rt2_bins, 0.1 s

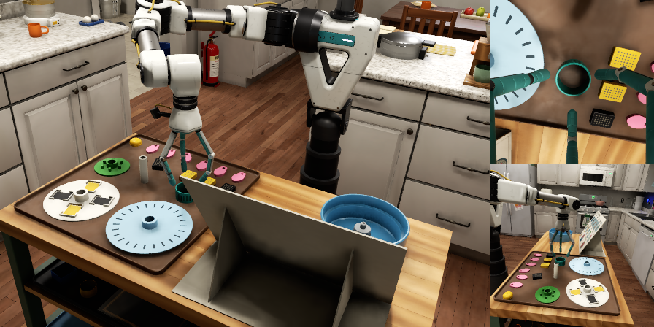R 534 -245 73, 0 0 -100, -93 37 0, 71, tips 0 -42 199, 36 21 199, -36 21 200. Base. Camera 1444 299 728, -80 -33 -50, -41 91 5

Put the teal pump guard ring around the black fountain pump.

0 127 128 120 128 128 128 151 128 128 128 128 128 128 128 128 128 128 128 128
